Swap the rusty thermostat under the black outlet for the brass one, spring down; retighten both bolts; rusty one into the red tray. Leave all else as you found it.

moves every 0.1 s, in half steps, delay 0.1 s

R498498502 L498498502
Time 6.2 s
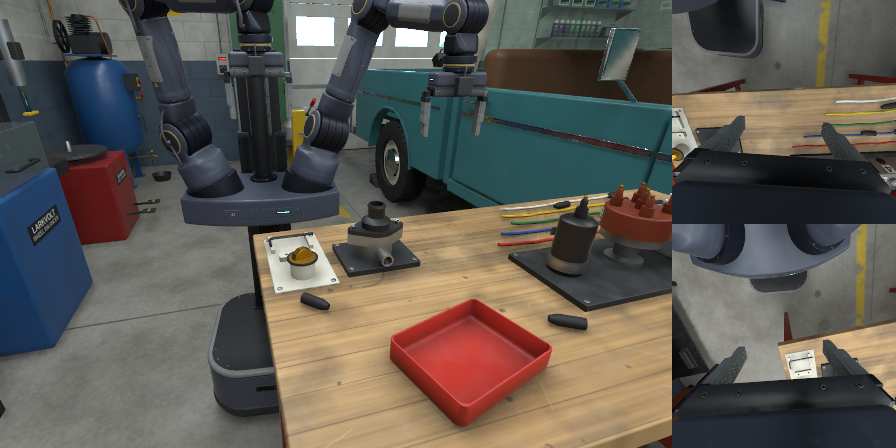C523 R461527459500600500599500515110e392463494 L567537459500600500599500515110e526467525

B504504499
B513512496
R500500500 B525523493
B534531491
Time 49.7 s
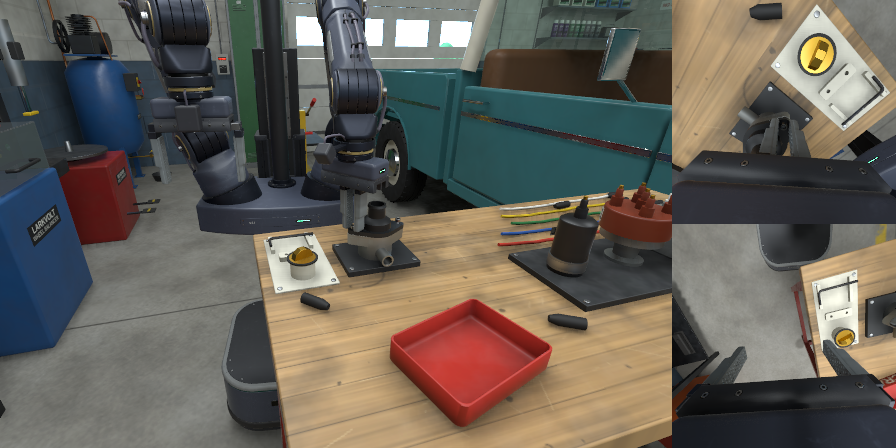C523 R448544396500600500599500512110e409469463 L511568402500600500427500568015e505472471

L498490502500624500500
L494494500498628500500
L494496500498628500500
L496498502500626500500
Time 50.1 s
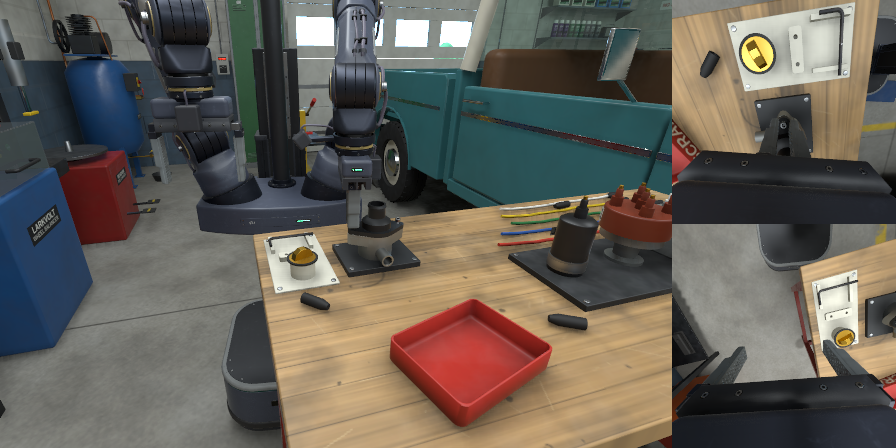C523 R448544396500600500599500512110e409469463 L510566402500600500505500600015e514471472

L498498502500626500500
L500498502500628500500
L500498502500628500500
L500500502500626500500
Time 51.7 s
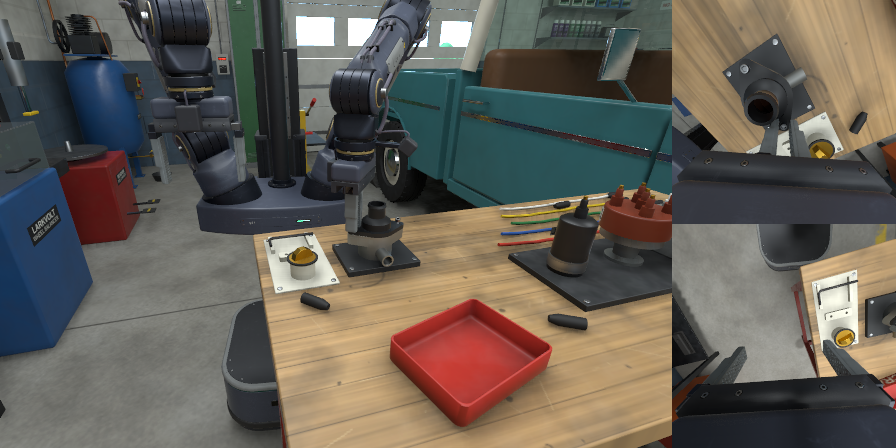C523 R448544396500600500599500512110e409469463 L511568402500600500464500407015e538478469

hold
hold
L498498502498492500500
L498498502500450500500
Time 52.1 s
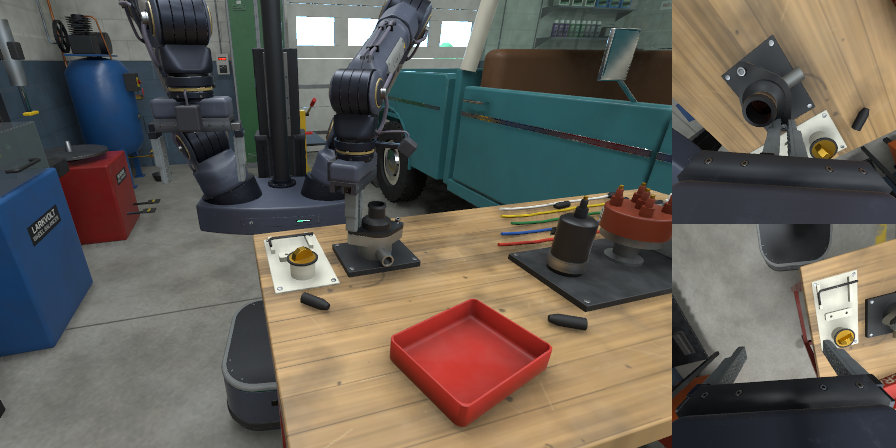C523 R448544396500600500599500512110e409469463 L511568402500600500462500407009e538478468

L498498502500406500500
L498498502500378500500
L498498502500372500500
L498498502500374500500
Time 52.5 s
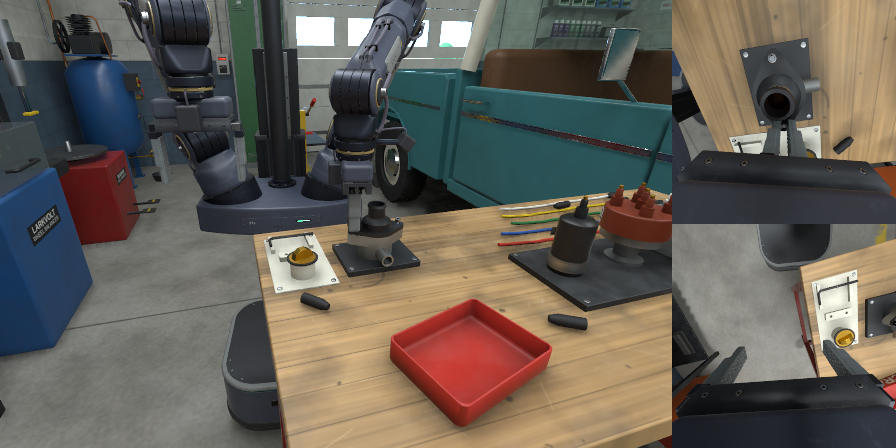C523 R448544396500600500599500512110e409469463 L511568402500600500516500401009e535476469

L498498502500374500500e466488502
L498498502500374500500
L498498502500372500500
L500498502500372500500
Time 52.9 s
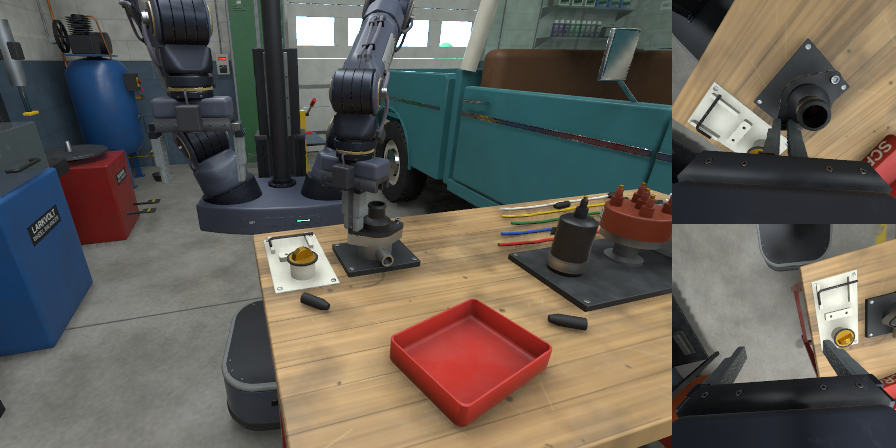C523 R448544396500600500599500512110e409469463 L511568402500600500587500451009e528474470

L500498502500370500500
L500500502500372500500
L498500502500376500500
L498500502500372500500
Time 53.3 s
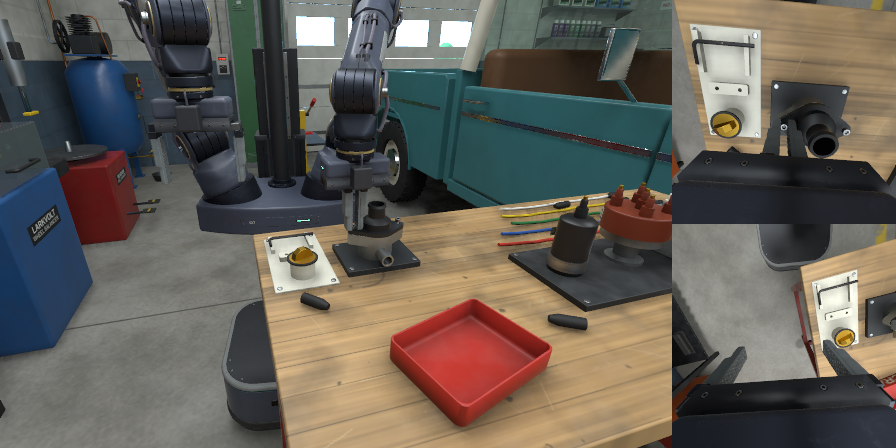C523 R448544396500600500599500512110e409469463 L511568402500600500593500537009e522472470

L498500502500372500500
L500500502500372500500
L500500502500372500500
L500500502500372500500
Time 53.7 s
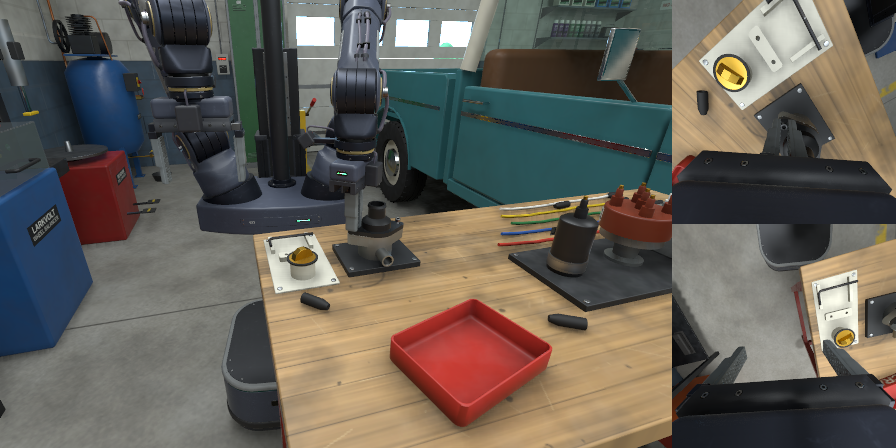C523 R448544396500600500599500512110e409469463 L511568402500600500529500596009e515472471

L500500502500372500500
L500500502500374500500
L500500502500380500510
L500500502500422498506
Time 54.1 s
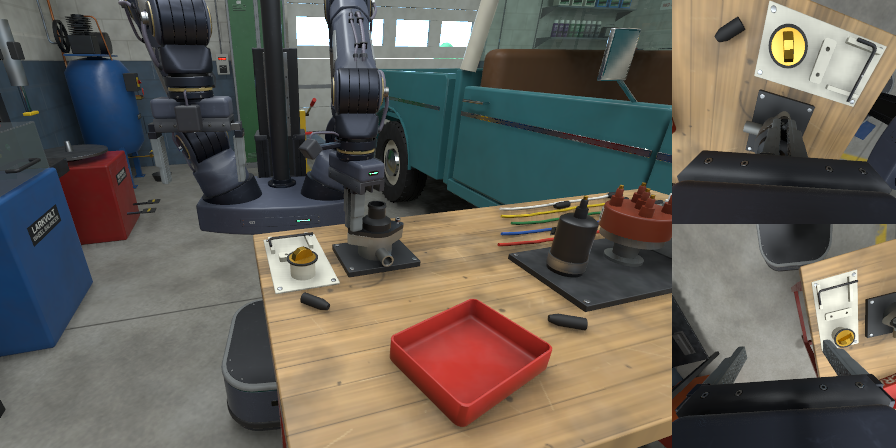C523 R448544396500600500599500512110e409469463 L511568402499600500443500582009e507472471

hold
hold
L500498502
hold
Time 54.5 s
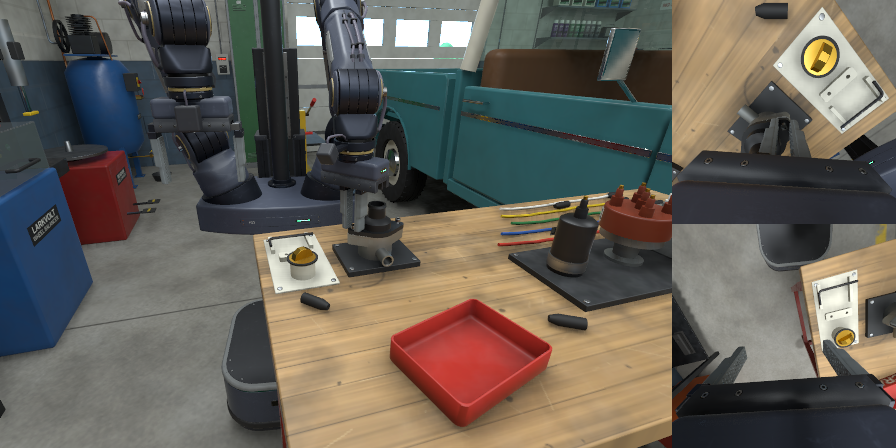C523 R448544396500600500599500512110e409469463 L511568402500600500418500558015e503472471

L500498502500508500500
L500492502500550500500
L500488502500596500500
L500486502500622500500
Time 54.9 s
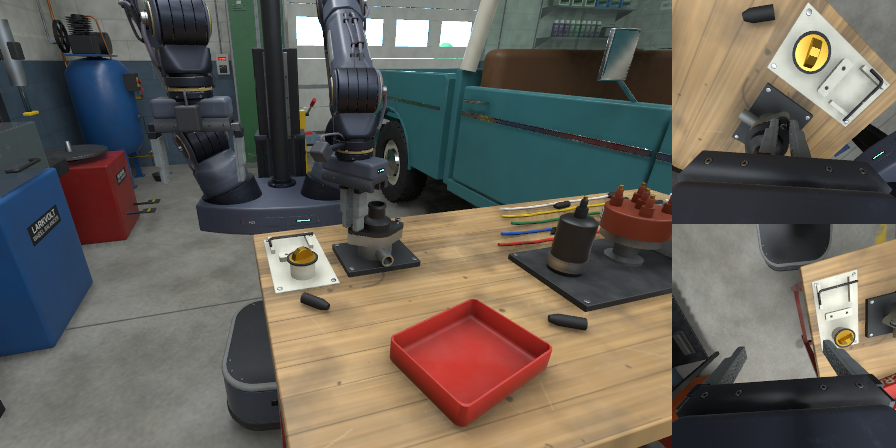C523 R448544396500600500599500512110e409469463 L511568402500600500433500574015e504472471

L498490502500626500500
L494494500500628500500
L494496500500628502500
L496498500500628500500
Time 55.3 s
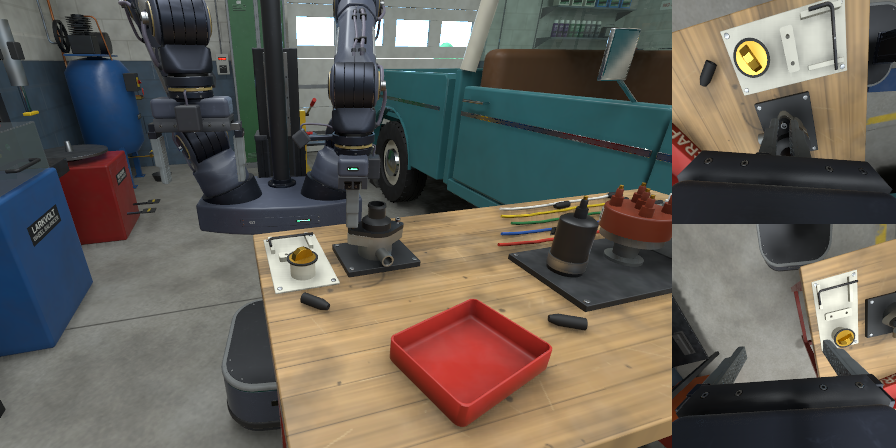C523 R448544396500600500599500512110e409469463 L510566402500600500516500599015e513471472

L498498502500626500500
L498498502500628500500
L500498502500626500500
L502498502500626500500
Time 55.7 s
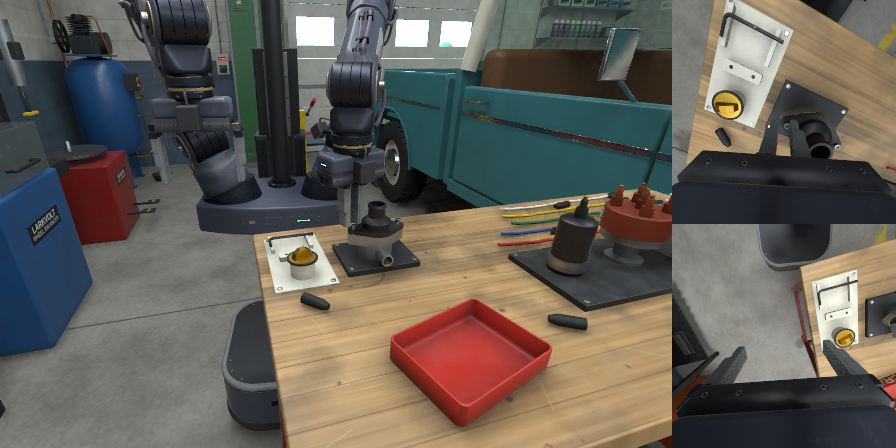C523 R448544396500600500599500512110e409469463 L510566402500600500587500549015e520472471

L500500502500626500500
L500500502500628500500
L500500502500626500500
L502502502500628500500
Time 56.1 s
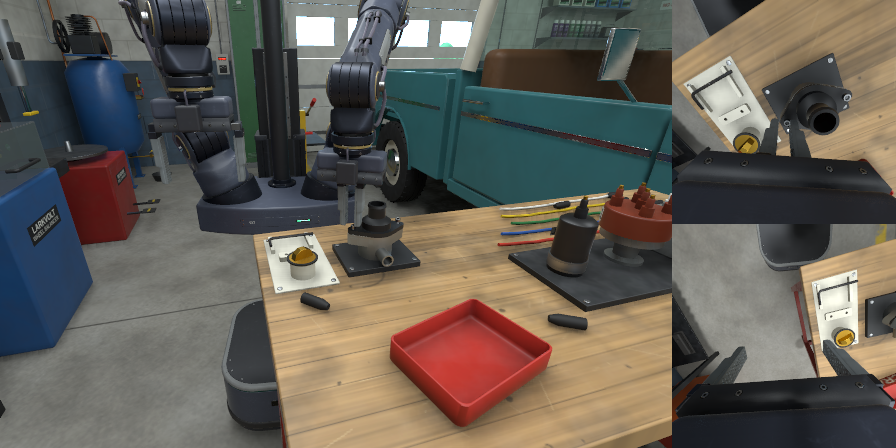C523 R448544396500600500599500512110e409469463 L510566402500600500593500462015e527473470

L504506504500626500500
L506510504500628500500
L504510504500628500500
L502508502500628500500
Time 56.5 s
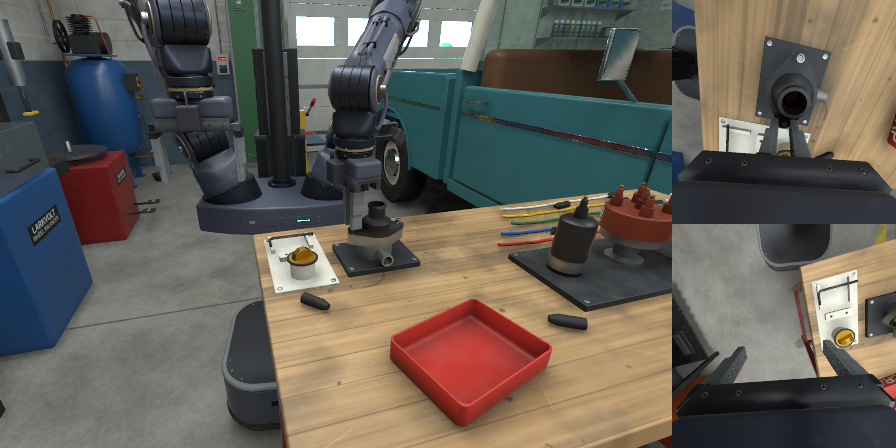C523 R448544396500600500599500512110e409469463 L511568402500600500529500404015e533475470

L500502502500620500485
L500500502498578500500
L500498502498530500500
hold
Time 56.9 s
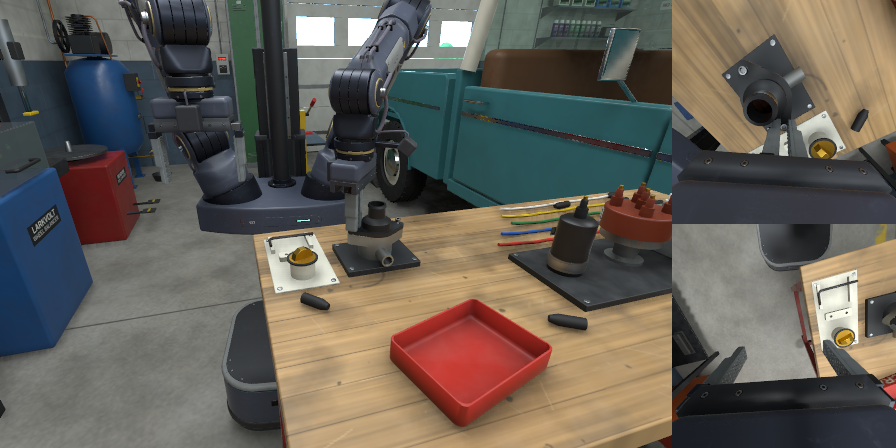C523 R448544396500600500599500512110e409469463 L511568402500600500462500407010e538477469

hold
hold
L500498502500450500500
L500498502500400500500
L500498502500374500500
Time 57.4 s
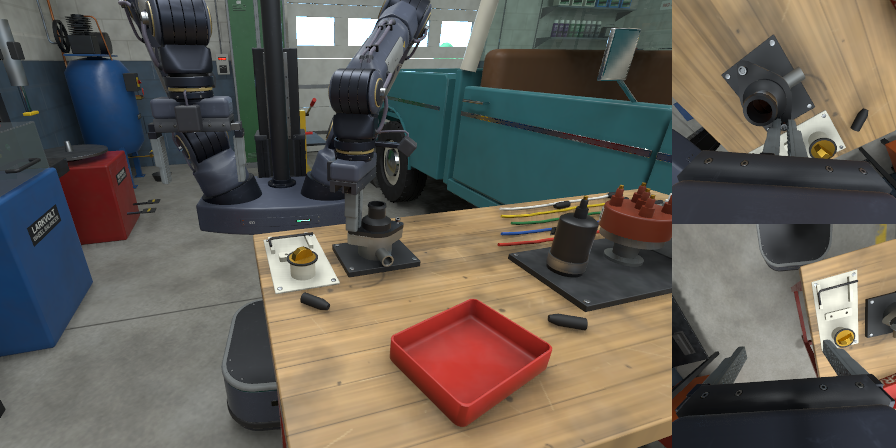C523 R448544396500600500599500512110e409469463 L511568402500600500472500404009e537477469

L500498502500372500500
L500498502500372500500e466490502
L500498502500372500500
L500498502500374500500
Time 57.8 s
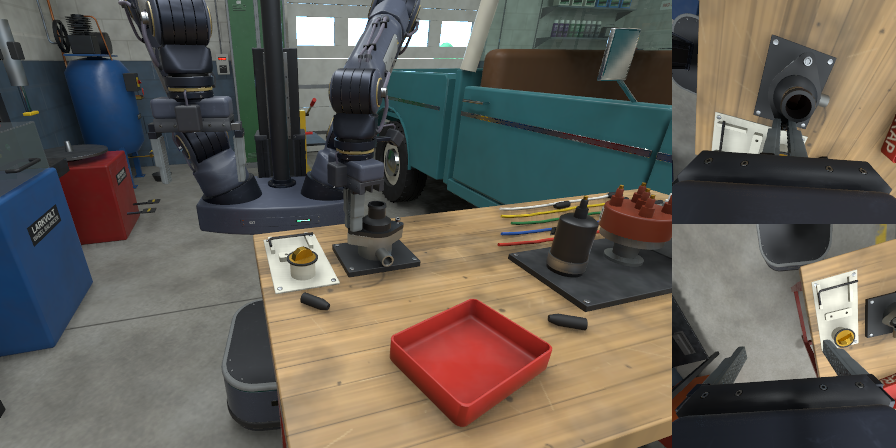C523 R448544396500600500599500512110e409469463 L511568402500600500558500418009e531475470

L500498502500374500500
L500498502500372500500
L500498502500370500500
L500498502500372500500
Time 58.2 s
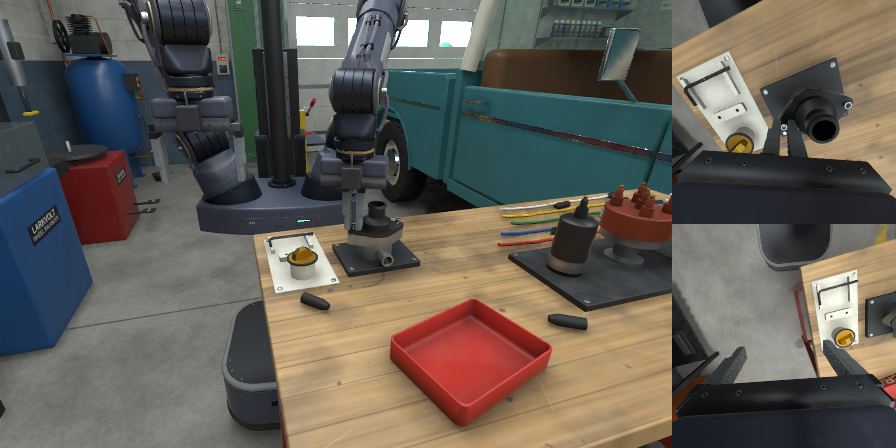C523 R448544396500600500599500512110e409470463 L511568402500600500600500493009e525473470

L498498502500376500500
L498498502500374500500
L498498502500370500500
L498498502500372500500
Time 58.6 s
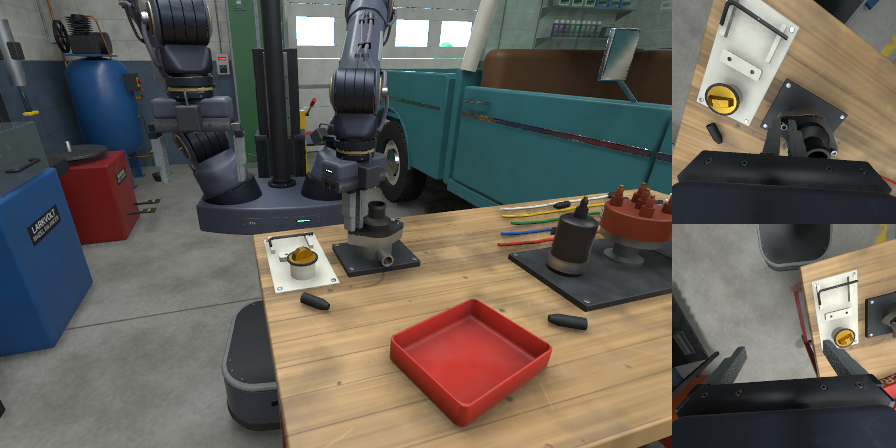C523 R448544396500600500599500512110e409470463 L511568402500600500567500574009e519472471

L498498502500376500500
L498498502500374500500
L498498502500372500500
L498498502500374500500
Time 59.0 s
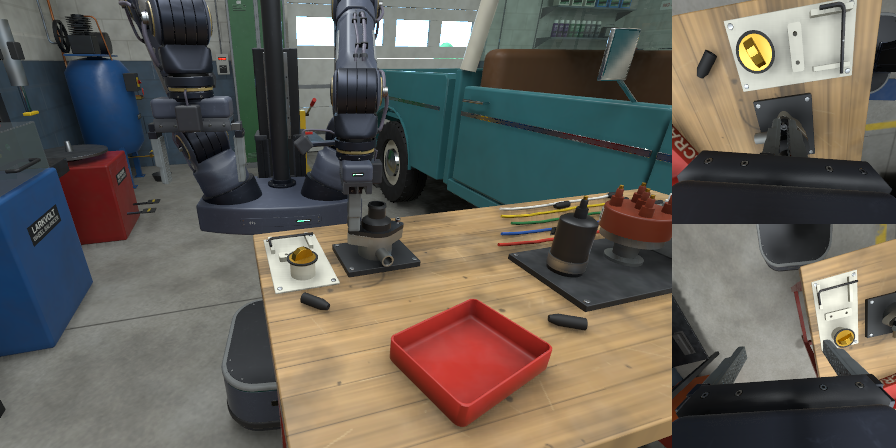C523 R448544396500600500599500512110e409470463 L511568402500600500483500599009e511472471

L498498502500382500510
L498498502498424500506
L498498502498468500500
hold
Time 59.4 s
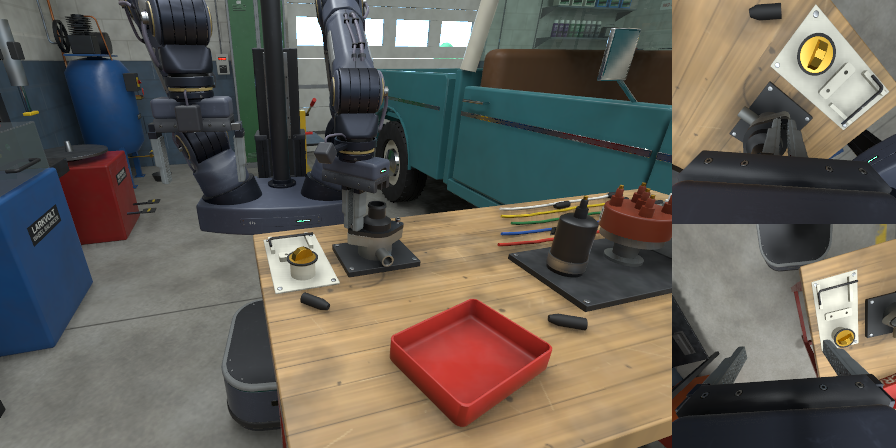C523 R448544396500600500599500512110e409470463 L511568402500600500420500560009e503472471

L502498502500508500500
L502494502500550500500
L500488502500596500500
L500488502500622500500
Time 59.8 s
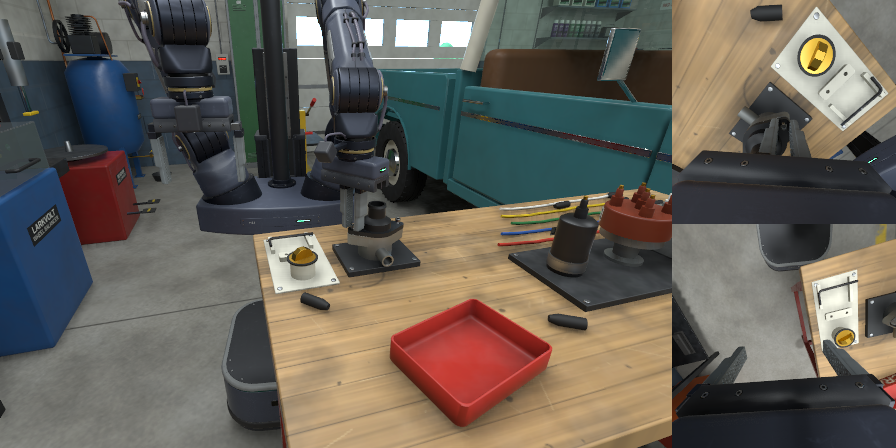C523 R448544396500600500599500512110e409470463 L511568402500600500426500567015e505472471

L498490502500626500500
L496494500500626500500
L494496500500626500500
L496498500500628500500
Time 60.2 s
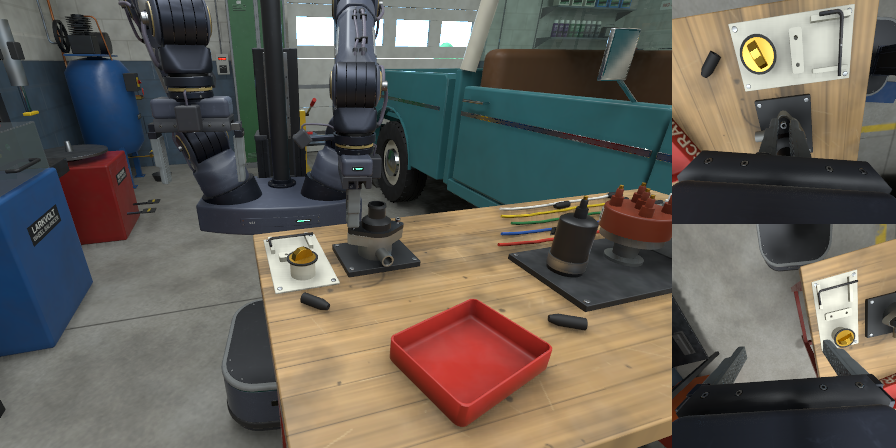C523 R448544396500600500599500512110e409470463 L510566402500600500504500600015e513471472

L498498502498628500500
L500498502498628500500
L500498502500626500500
L500498502500626500500
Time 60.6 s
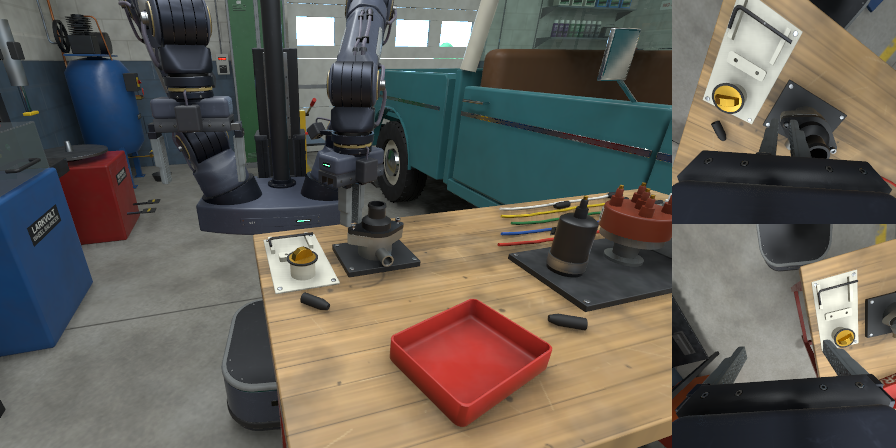C523 R448544396500600500599500512110e409470463 L510566402500600500581500558015e521472471

L500500502500626500500
L500500502500626500500
L500500502500628500500
L502502502500626500500
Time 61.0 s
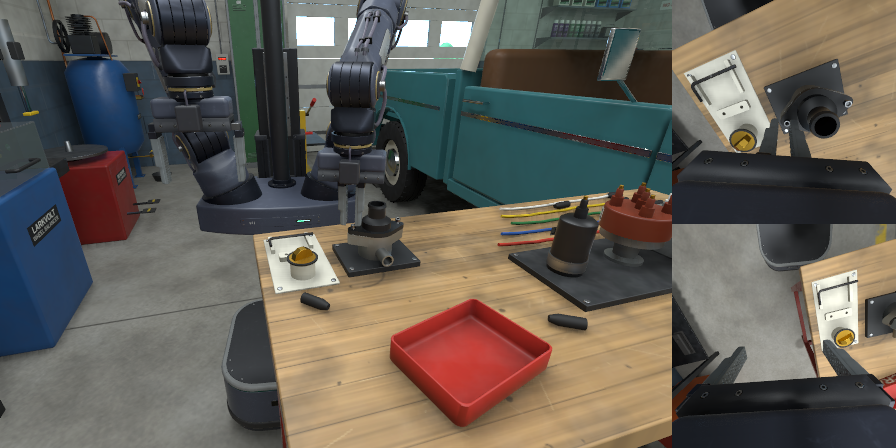C523 R448544396500600500599500512110e409470463 L510566402500600500596500473015e527473471

L504506504500628500500e520508495
L506510504500628500500
L504510504498628500500
L502508502498626500500
